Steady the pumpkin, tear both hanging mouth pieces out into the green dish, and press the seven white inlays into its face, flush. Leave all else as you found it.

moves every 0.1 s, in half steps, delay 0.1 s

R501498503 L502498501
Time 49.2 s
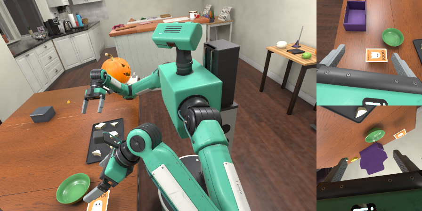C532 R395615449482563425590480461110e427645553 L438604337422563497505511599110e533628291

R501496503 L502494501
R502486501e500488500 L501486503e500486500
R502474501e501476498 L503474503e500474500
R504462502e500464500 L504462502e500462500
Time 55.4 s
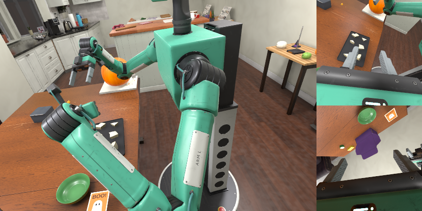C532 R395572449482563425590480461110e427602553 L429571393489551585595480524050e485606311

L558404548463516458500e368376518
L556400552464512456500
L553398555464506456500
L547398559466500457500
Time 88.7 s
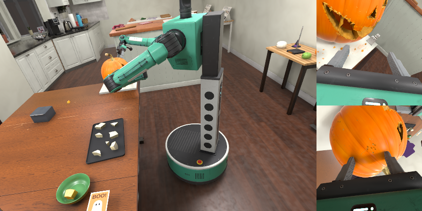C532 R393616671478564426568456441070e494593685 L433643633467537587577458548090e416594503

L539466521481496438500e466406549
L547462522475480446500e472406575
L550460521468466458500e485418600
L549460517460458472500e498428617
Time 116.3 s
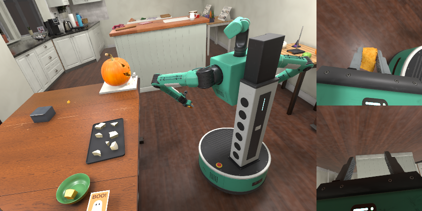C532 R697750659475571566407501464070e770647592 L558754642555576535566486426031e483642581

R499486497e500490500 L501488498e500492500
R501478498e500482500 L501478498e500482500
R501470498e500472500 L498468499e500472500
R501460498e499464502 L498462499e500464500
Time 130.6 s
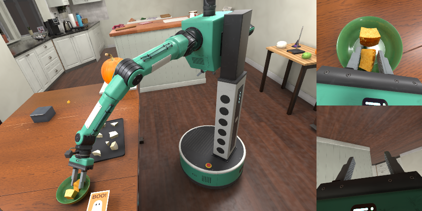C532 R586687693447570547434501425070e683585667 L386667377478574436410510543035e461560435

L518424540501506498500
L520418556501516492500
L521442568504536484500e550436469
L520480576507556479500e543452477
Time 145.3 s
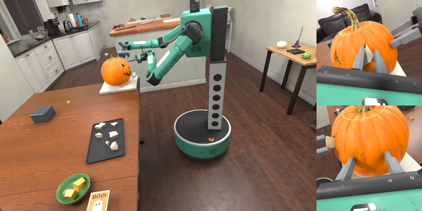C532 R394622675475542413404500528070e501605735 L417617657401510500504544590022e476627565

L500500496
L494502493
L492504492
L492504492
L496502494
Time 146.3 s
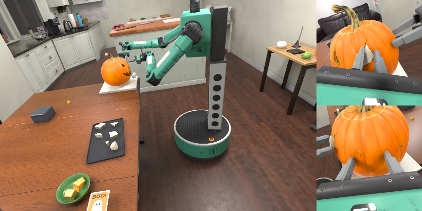C532 R394622675475542413404500528070e501605735 L415619656401511500505544590030e476627564

L502498496
L503498497
L514492502
L524486504
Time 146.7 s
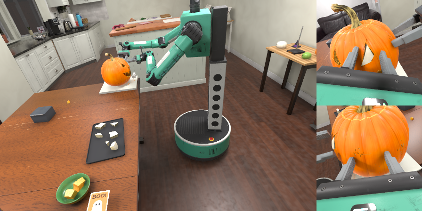C532 R394622675475542413404500528070e501605735 L415618656401511500505544590050e476627564

L522488494501494487500
L512494477498488473500
L506496466499484462500
L504498460498484458500
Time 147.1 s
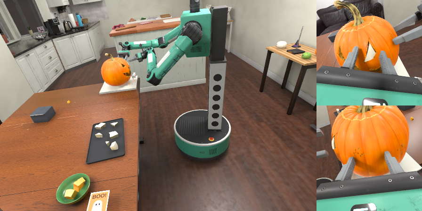C532 R394622675475542413404500528070e501605735 L419617654403523494505544590050e477627566

L502498464497484462500
L500498470497486471500
L495500481498492484500
L492502488
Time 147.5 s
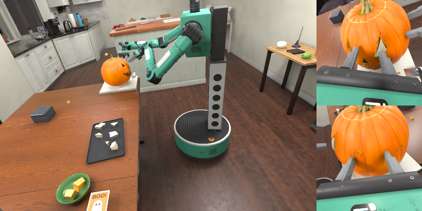C532 R394622675475542413404500528070e501605735 L418617647413547484507544590050e477626570

L492504494
L492504494
L492504494
L492504494
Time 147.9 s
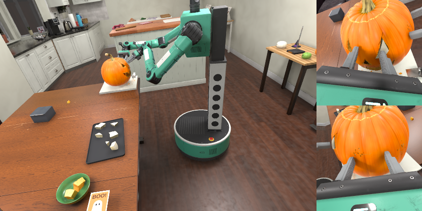C532 R394622675475542413404500528070e501605735 L417618646413547484507544589050e477626570

hold
hold
hold
L499498497
L497500497
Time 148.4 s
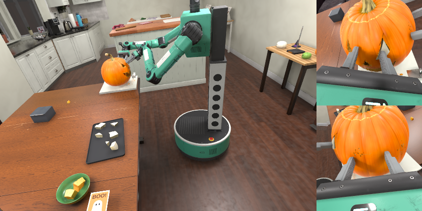C532 R394622675475542413404500528070e501605735 L416618646413547484507544589050e477626569

L497500497
hold
hold
hold
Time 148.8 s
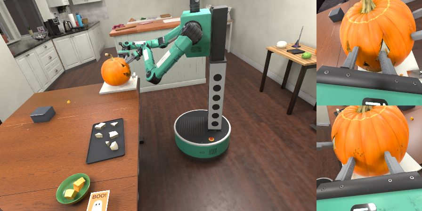C532 R394622675475542413404500528070e501605735 L415619646413547484507544589050e476626569

L522486500502500501489
L541476500504504502500
L538478482516518503500
R501500494500500500500 L521488455532534507500
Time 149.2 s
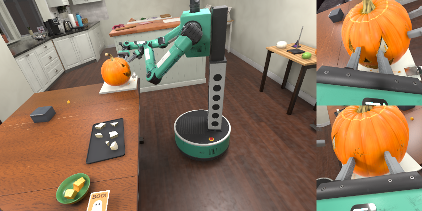C532 R394622675475542413404500528070e501605735 L420616646413547487509542590039e477627569

R501500492 L504498430543546507500
R501500492500500500500 L496504418547550507500
L492506407550548504500
L492508401551546502500
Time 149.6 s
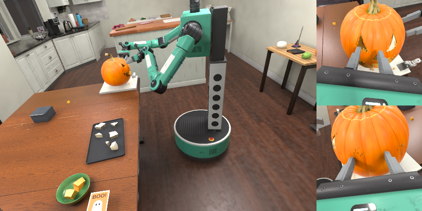C532 R394622675475542413404500528070e501605735 L421616632414541529538514591039e485631538

L492508390550542500500e589440306
L493508384547538496500e584418329
L492512377543530490500
L491514374536522487500
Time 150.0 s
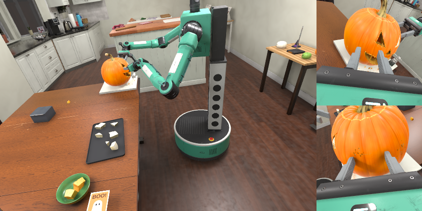C532 R394622675475542413404500528070e501605735 L419619606430525567564479574039e505614490

L490516376530516485500
L490518376527512483500
L491520374519506480500
L491522372512500477500
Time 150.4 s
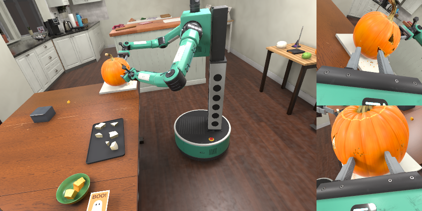C532 R394622675475542413404500528070e501605735 L416623583439519577566459563039e511594475

L493524373505494474500
L492528371499492471500
L493532373495488472500
L493534373491486470500
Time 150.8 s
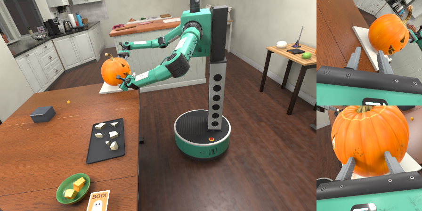C532 R394622675475542413404500528070e501605735 L414628556440529575554446564039e515571467

L495536378485482470500
L495534385480480470500
L497532394478480471500
L498530403477480473500
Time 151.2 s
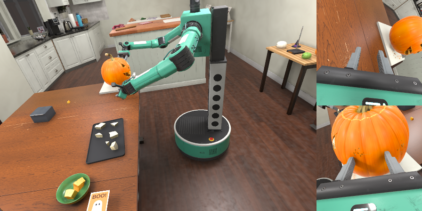C532 R394622675475542413404500528070e501605735 L412636530439550562533445577039e520563464

L498528408478478475500
L500528404473478476500
L500530398470476474500
L500532393466474472500
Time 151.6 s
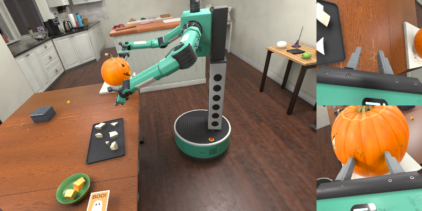C532 R394622675475542413404500528070e501605735 L412643507443572539508458590039e523560463

L497536390462472471500
L495538395463472474500
Re492500492 L489540434475482483500e458508512
L485538474489492491500
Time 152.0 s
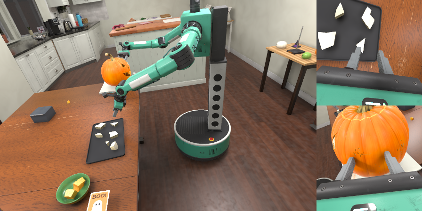C532 R394622675475542413404500528070e501605735 L410650488452587512488479597039e520561464

L486520496
hold
hold
hold
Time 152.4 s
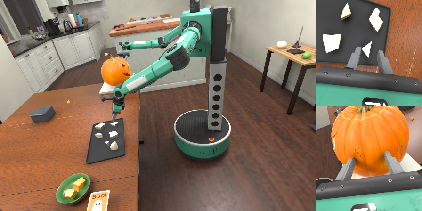C532 R394622675475542413404500528070e501605735 L408654487454588509486482597039e515562466

hold
hold
L503500503
L502500505
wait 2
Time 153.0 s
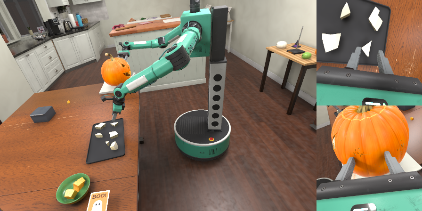C532 R394622675475542413404500528070e501605735 L408654487454588509486482597039e515562466

L502500501
L498516499
L496536498501502503500
L494550498503504503500
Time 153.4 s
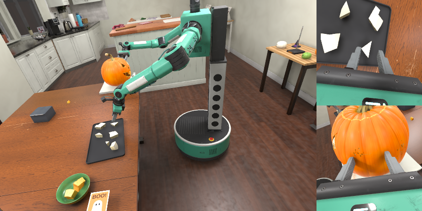C532 R394622675475542413404500528070e501605735 L408658487453588510486482597039e514563467

L492554499505504504500
L491544501
L493530501501502503500
L496512500
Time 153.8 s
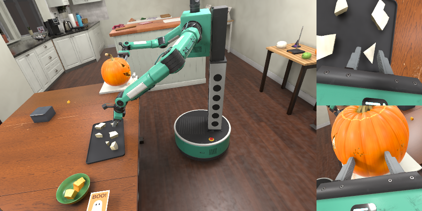C532 R394622675475542413404500528070e501605735 L406667487452587513489479597039e510566468

hold
L501498503
hold
L502498501500500500484
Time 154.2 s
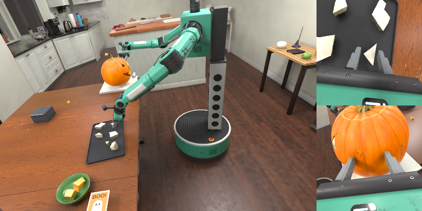C532 R394622675475542413404500528070e501605735 L406668487452587513489479597039e508567469

hold
hold
hold
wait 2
L502474501
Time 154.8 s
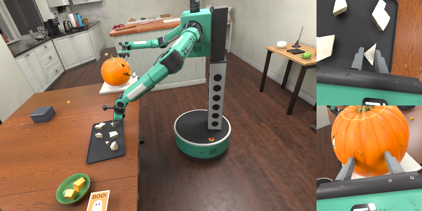C532 R394622675475542413404500528070e501605735 L406668487452587513489479597025e508567469

L502450505
L504432532508504506500
L507432566516510513500
L506446598524514521500
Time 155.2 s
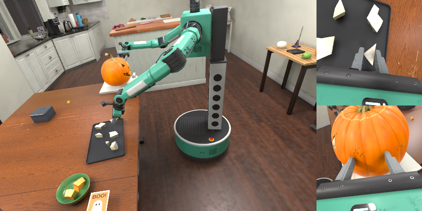C532 R394622675475542413404500528070e501605735 L406658492450585518492475597025e514563466

L507464621528516525500
L510470630530516526500
L512470631528516527500
L513466632523516527500
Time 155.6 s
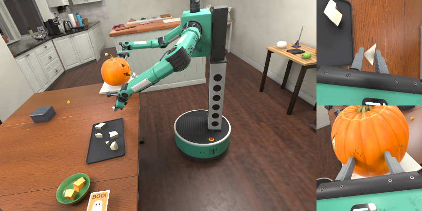C532 R394622675475542413404500528070e501605735 L408650517439569539508456590025e516564466

L512466629519512526500
L512462629519510526500
L514460630517508527500
L516458626513506525500
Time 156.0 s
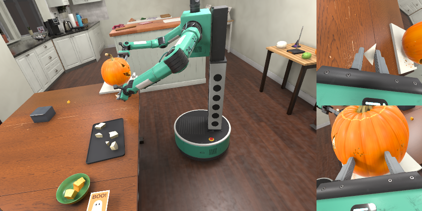C532 R394622675475542413404500528070e501605735 L410644541433552553523447582025e513566467

L514454626509504524500
L517456623510502522500
L516456620508498521500
L517454618509496519500e427512543
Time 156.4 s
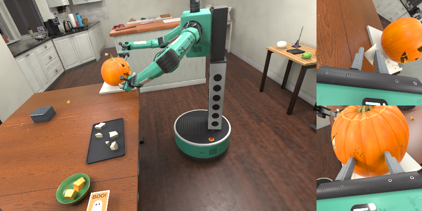C532 R394622675475542413404500528070e501605735 L413634570426533558535446576025e499567474

L516450620507494518500
L516450616507492518500
L516450616506490518500
L518448612506486518500e411524586
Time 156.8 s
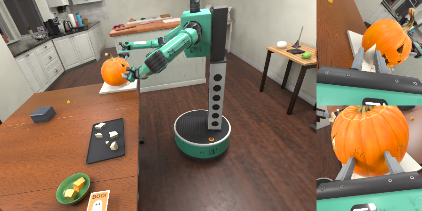C532 R394622675475542413404500528070e501605735 L416625592420521556539447575025e487569482

L516446611504484515500e410522599
L513452608505484513500e416524605
L506462594504486510500e431524601
L491482566503490508500
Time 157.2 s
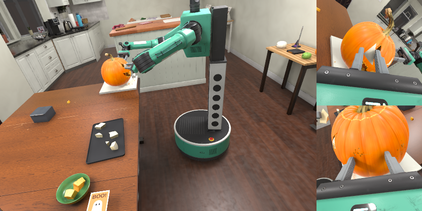C532 R394622675475542413404500528070e501605735 L419614618412510547536448578025e466575507

L480504537
L483510514
L495504502500500500500
hold
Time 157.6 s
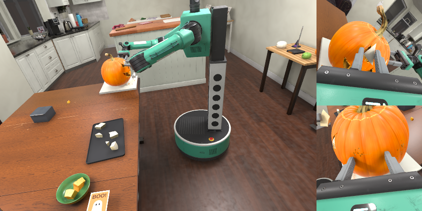C532 R394622675475542413404500528070e501605735 L416613625410507544534448578025e462578513

hold
L501498498
hold
L500498496
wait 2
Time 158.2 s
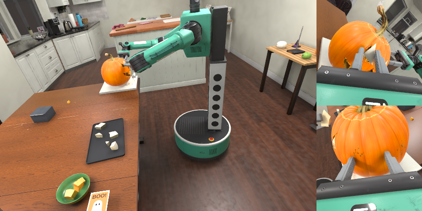C532 R394622675475542413404500528070e501605735 L416614625410507544534449579025e462578513

hold
L494508504502500501500
L485516509
L485516511
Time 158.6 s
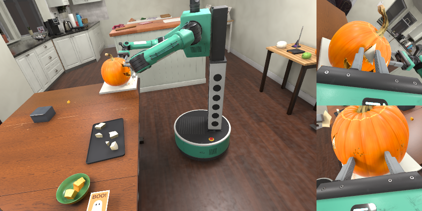C532 R394622675475542413404500528070e501605735 L415615626410507544534448578025e462579514

L488508508
L491506505502500501500
L492506503
L495504502
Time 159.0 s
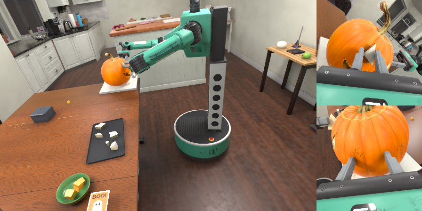C532 R394622675475542413404500528070e501605735 L412617628410506544535448578025e461580516

hold
hold
hold
L499502502
L496504505
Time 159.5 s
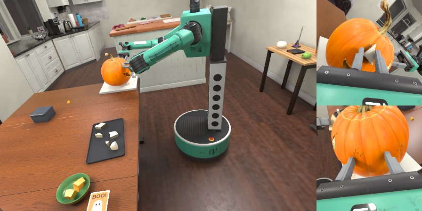C532 R394622675475542413404500528070e501605735 L411618628410506544535448578025e461581517

L495506507
L495504507
hold
hold
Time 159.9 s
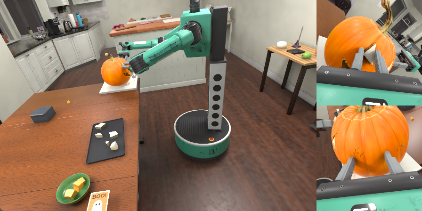C532 R394622675475542413404500528070e501605735 L410619630410506544535448578025e461582518

L500498500
hold
L500498500500500500525
hold
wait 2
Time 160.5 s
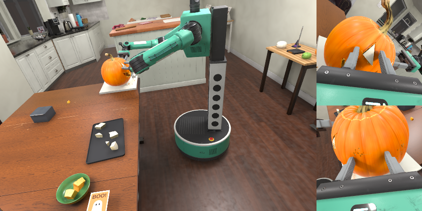C532 R394622675475542413404500528070e501605735 L410619630410506544534448578050e461581519

L503498497
L514490493
L523484488498502499500e502484486
L516490483493508486500e504464476
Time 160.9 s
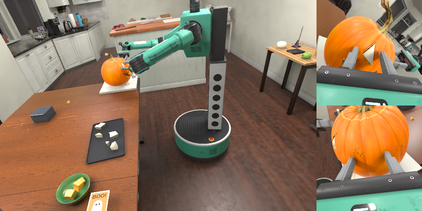C532 R394622675475542413404500528070e501605735 L412618629410506544535448578050e461580517

L503504482487516470500e506442466
L494512482480520459500
L494514482478522456500
L496512485480522459500
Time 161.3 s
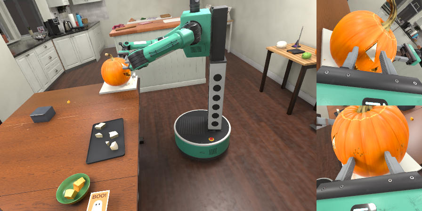C532 R394622675475542413404500528070e501605735 L412619626420531551532450580050e462566510

L494510489486518466500
L492508494492510479500
L493506501
L492506503
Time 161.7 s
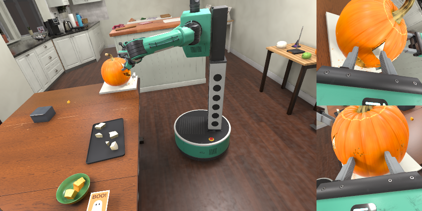C532 R394622675475542413404500528070e501605735 L410622624434551555531451582050e462556510

L492506503
L491506505
L493506506
hold
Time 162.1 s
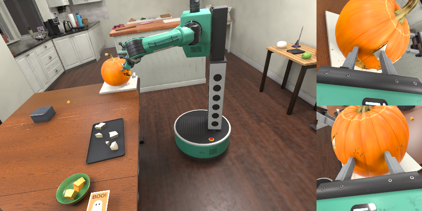C532 R394622675475542413404500528070e501605735 L408624625434551555530451582050e461557511

hold
L501498498
hold
L503496497500500500483
L518486484
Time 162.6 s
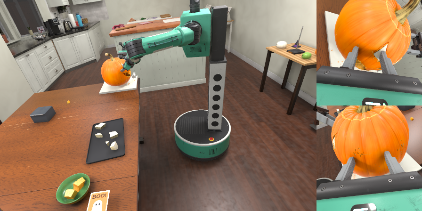C532 R394622675475542413404500528070e501605735 L408624626434551555530451582050e461557511

L532478466502502501500
L533482434504504502500e544492432
L522494403507508503500e568504407
L509506382511510505500
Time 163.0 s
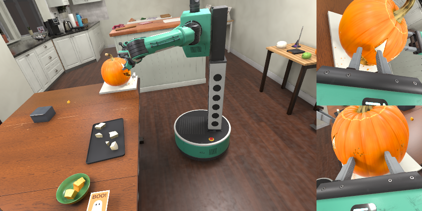C532 R394622675475542413404500528070e501605735 L413621619435550557532450581033e466555503

L502518373511512505500
L498522371509512504500
L498522373507510503500
L498524371504506500500
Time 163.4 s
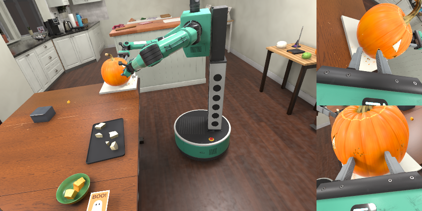C532 R394622675475542413404500528070e501605735 L413624590439543566540445573033e492562478

L498522371501504498500
L498520373499502497500
L498522373497502497500
L498522373495500496500
